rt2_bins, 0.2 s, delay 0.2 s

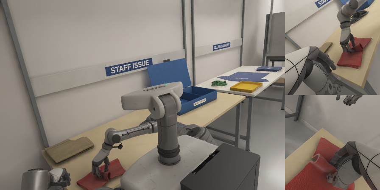R 602 -13 819, 0 0 -100, 1 100 0, 12, tips 17 39 132, 24 66 134, 7 69 134, -11 67 132. L 491 220 952, 17 -12 -98, -80 57 -21, 40, tips 14 -23 134, 25 -79 135, 7 -79 135, -11 -79 131. Base. Camera -272 352 1549, 73 -61 -29, -66 -74 -11

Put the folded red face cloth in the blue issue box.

0 128 128 128 128 128 128 255 128 130 127 128 126 127 127 126 128 128 126 128 128 128 128 128 128 128 157 128 128 128 128 128 128 128 128 128 128 128 128 128 128 128
